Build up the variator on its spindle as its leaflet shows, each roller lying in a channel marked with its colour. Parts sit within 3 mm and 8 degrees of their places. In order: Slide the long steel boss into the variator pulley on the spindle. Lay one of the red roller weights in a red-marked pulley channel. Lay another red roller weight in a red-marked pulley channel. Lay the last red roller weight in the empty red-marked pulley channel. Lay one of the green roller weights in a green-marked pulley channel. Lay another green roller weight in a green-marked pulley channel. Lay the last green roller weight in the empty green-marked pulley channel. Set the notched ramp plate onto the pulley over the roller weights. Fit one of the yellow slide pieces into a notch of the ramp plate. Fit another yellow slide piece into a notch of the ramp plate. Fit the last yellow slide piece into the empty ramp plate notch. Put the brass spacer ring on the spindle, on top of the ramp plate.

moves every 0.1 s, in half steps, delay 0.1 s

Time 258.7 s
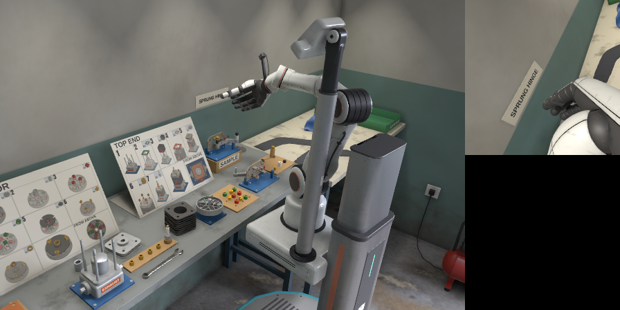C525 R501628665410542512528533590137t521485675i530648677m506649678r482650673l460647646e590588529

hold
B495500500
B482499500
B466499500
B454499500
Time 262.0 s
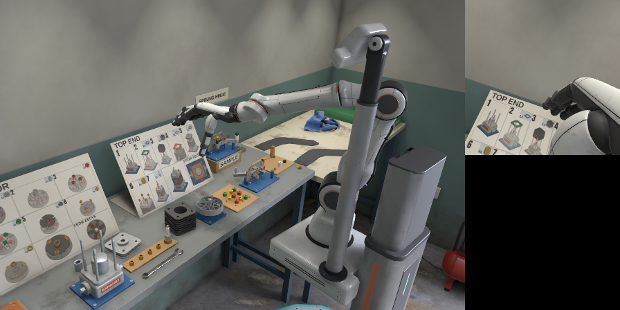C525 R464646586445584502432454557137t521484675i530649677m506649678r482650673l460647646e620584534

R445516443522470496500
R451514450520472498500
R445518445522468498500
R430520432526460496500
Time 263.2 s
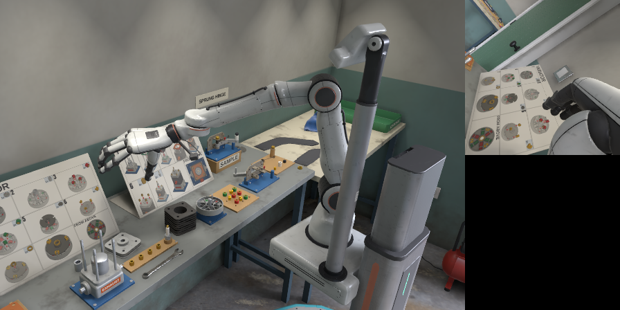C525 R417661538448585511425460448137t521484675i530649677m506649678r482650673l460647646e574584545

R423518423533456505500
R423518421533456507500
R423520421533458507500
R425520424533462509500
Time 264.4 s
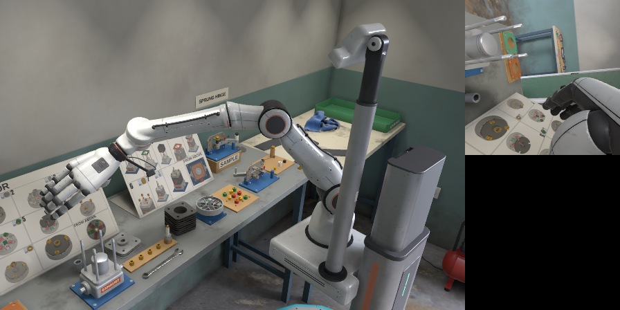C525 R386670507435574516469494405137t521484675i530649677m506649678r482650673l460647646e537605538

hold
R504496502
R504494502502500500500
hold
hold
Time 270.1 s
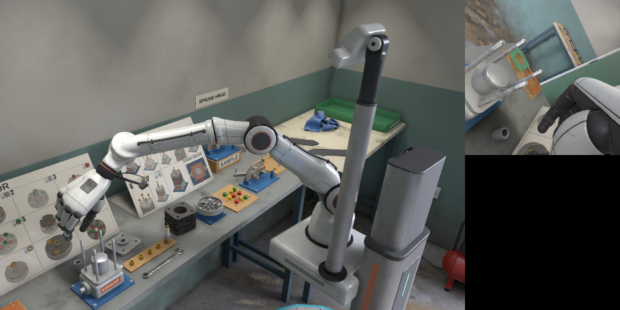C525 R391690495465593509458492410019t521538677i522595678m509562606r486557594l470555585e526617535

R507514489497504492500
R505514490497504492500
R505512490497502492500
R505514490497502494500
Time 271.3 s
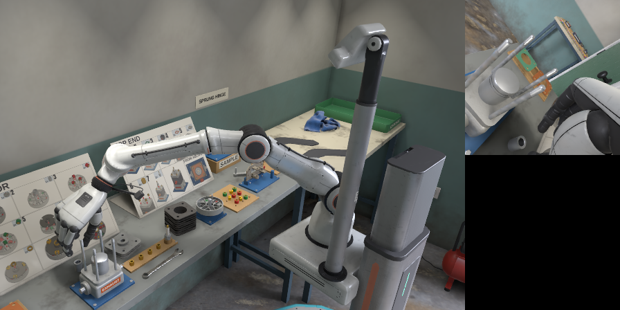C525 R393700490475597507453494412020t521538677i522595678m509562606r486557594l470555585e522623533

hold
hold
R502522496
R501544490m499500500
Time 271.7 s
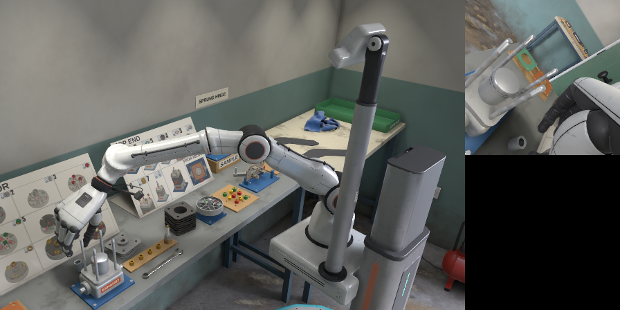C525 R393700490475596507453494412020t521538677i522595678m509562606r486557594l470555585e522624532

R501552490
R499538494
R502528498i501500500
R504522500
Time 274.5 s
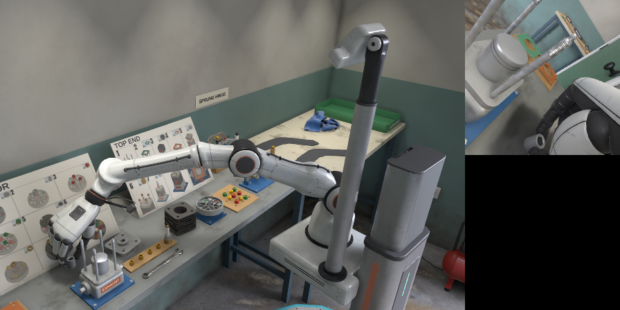C525 R386712491475596507452493412009t522545676i524587677m507562604r486557593l470556584e516636533

Rt500510498i500490498m501500496r500500496l500500496
Rt501512497i501488497l501501496
Rm500500495r500500496l501501496
Rt502512497i501489497m501500496r500501496l501501497
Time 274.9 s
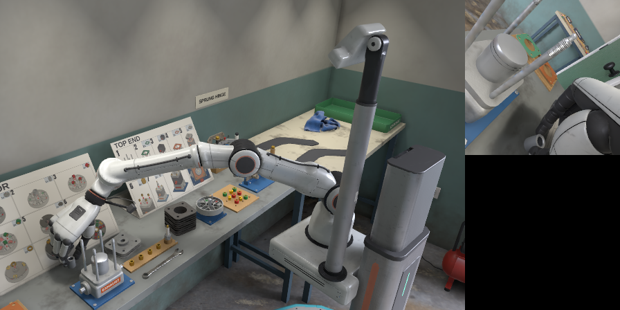C525 R386712491475596507452493412007t521546676i523585678m508562600r486557589l470556580e516636533

Rm501500496r500501496l501501497
Rm500500496r500501496l500501497
Rm500500496r499501496l500501497
R502482500i501489496m500500496r499501496l500501497
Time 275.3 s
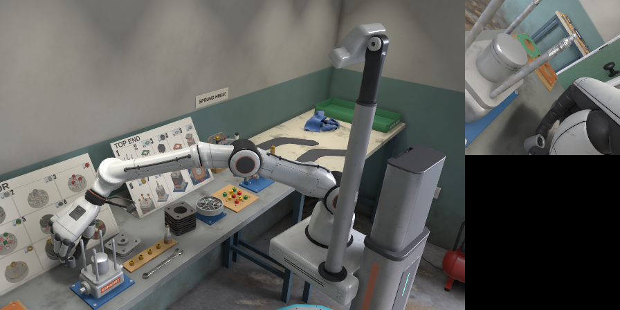C525 R386712491475596507452493412007t521546676i523585678m509562594r486558584l470558576e516636533

R502454500m500501496l500501497
R521434514502494498500m500501497r500502498
R552434540507486493500
R578446561511478489500
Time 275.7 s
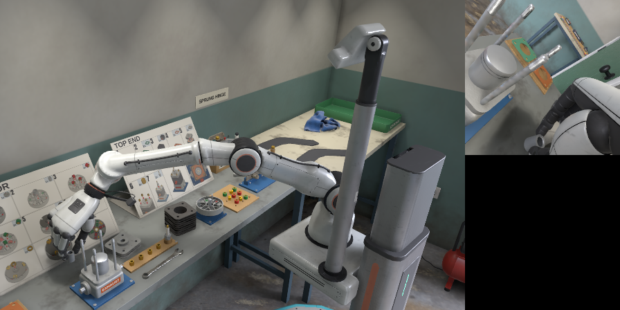C525 R387705492475597507454494411007t521546676i522585678m509563590r486559580l469559573e517633533

R593460572513472489500
R599472575511470487500
R599476575509470487500
R597476578509470487500
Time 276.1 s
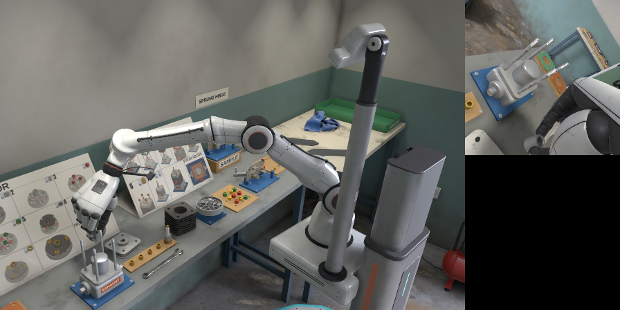C525 R405695507479597510471504404007t521546676i522585678m509563590r486560580l469559572e526616539

R599474575507472489500
R601472577503472490500
R599472577501472492500
R598474580501472492500
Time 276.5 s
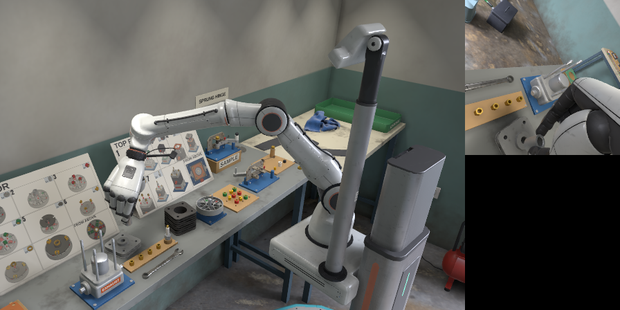C525 R426690523481598510493509401007t521546676i522585678m509563590r486560580l469559572e538604546

R600474579499472494500t500512497m500501499r499501499
R602474579497474494500
R599474577496476496500
R600480579494476497500
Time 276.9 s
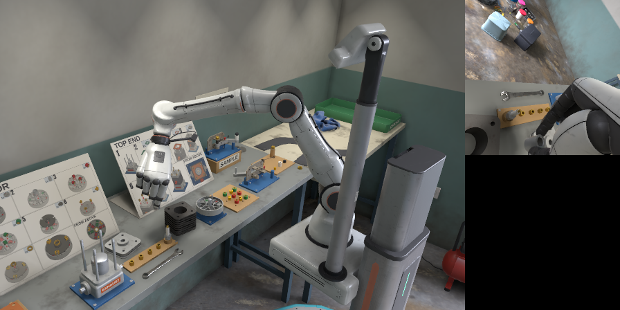C525 R447684540481598505513508401008t520546676i522585678m509564589r485561580l469559572e550595551

R600488579492478497500
R600494581492480497500
R602498583490480497500
R600504581488482499500
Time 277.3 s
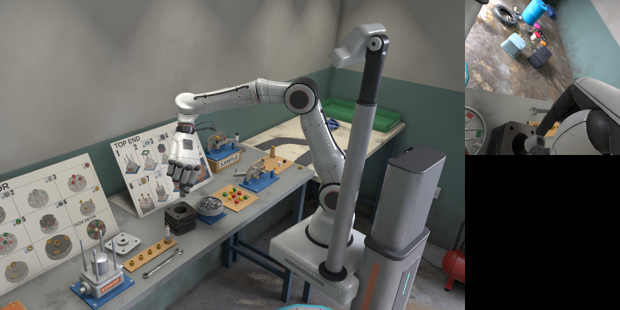C525 R468681556480598496530502405008t520546676i522585678m509564589r485561579l469559572e561589556

R600512579486486501500
R578528559490490501500
R541552530
R511550507
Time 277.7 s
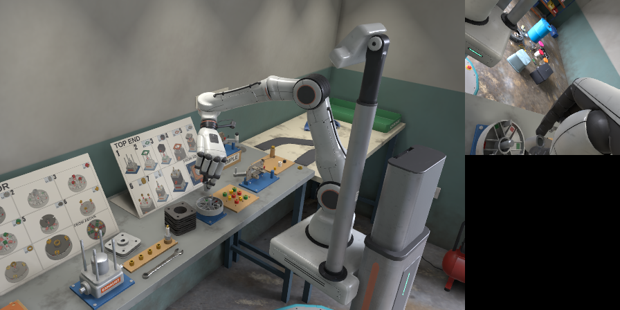C525 R487683572477596484540494408008t520546676i522585678m509564589r485561579l469559572e568587560

R502526502
R504504500
R504498500
hold
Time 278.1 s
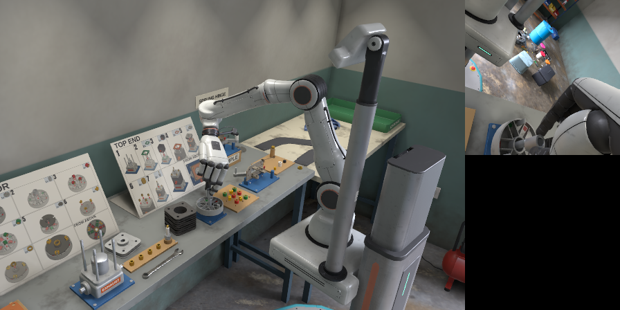C525 R488690573479596484540494409008t520546676i522585678m509564589r485561579l469559572e566589562

hold
R504500496
R507504491
R505506493
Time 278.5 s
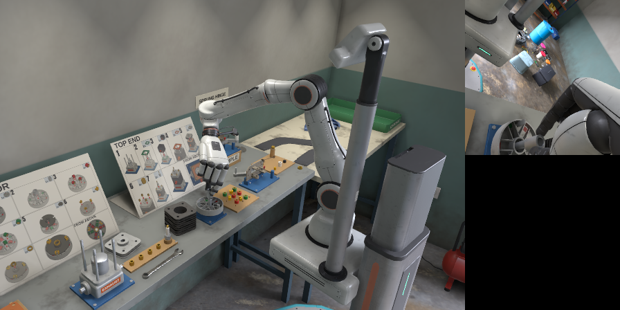C525 R489691572479597484540494409008t520546676i522585678m509564589r485561579l469559572e566589562

R504508498
R504512500
R502516500
R502524500
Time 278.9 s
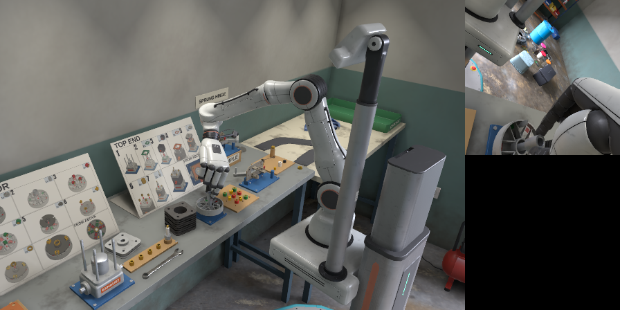C525 R489694571479597484540494409008t520546676i522585678m509564589r485561579l469559572e565589562

R502530500
R502534502
R502532502
R504520502500500500500
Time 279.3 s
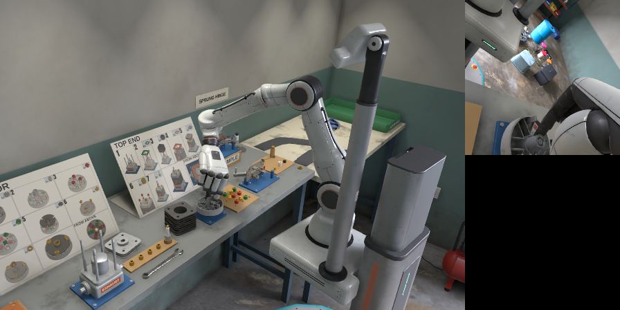C525 R489700571479597484540493409007t520546676i522586678m509564589r485561579l469559572e563590563

hold
hold
R502498500t502509498i501491498
Rt501503499i501497499
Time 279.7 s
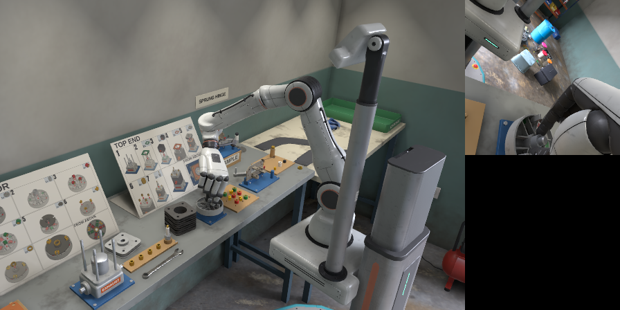C525 R489702571480597484540493409008t520547676i522586678m509564589r485561579l469559572e562591564

Rt500499500i500501500
Rt500499500
Rt500498500i500501500
Rt500497500i500502500
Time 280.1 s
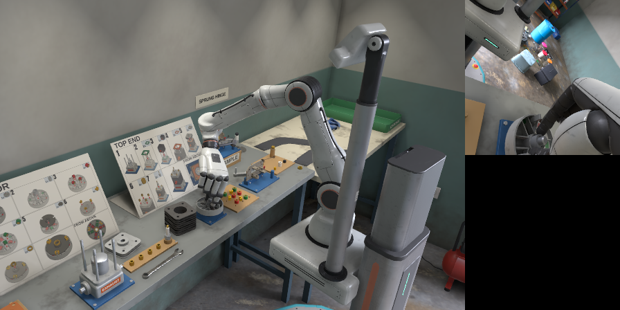C525 R489702571480597484540493409010t520545676i522588678m509564589r485561579l469559572e562591564

Rt500493500i499506500m500499502r500499502l500499502
Rt501493500i499506500m500500503
Rt501494500i499505500m500498509r500497508l501497507
Rt502496500m500499506r500498506l501499505
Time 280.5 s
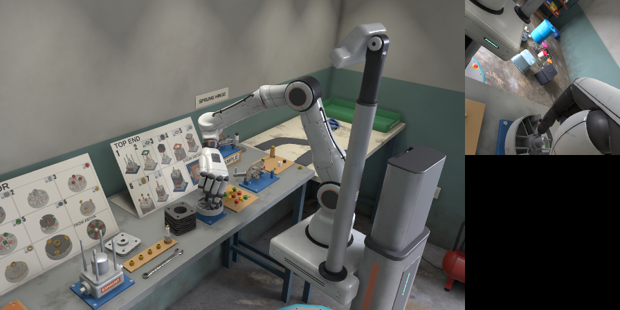C525 R489702571479597484540493409019t520539676i522594678m509564591r485560582l468558574e562591564

R502494500m499499509l502497505
R504474500m499500508r500500503l501498504
R509456505498500502500t500500501m499500507r500500503
R537464527493500513500t500501500r500500503l501500503
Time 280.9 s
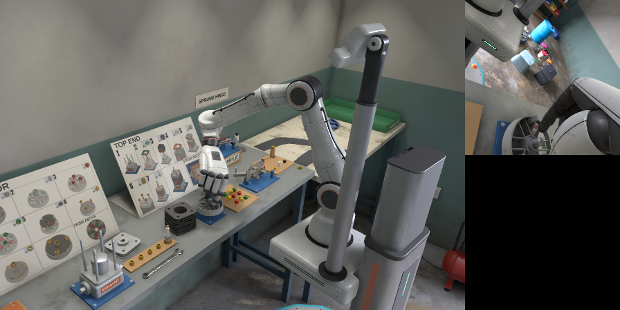C525 R489699571479596484540493409022t522536676i521596678m509562603r486558589l470554581e563590563

R567486550488500525500m500500502r500500503
R584506563487502531500t500501500r500500503l500501502
R584518565489504533500
R582522563491508533500
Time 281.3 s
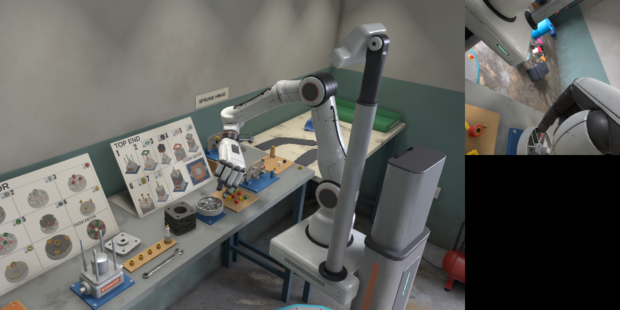C525 R502696582461589477540494409021t522537677i521596678m509561605r486558593l470555584e574586564

R577522557495510533500
R560528543498508524500r500499501
R536530525501506514500
R517520511
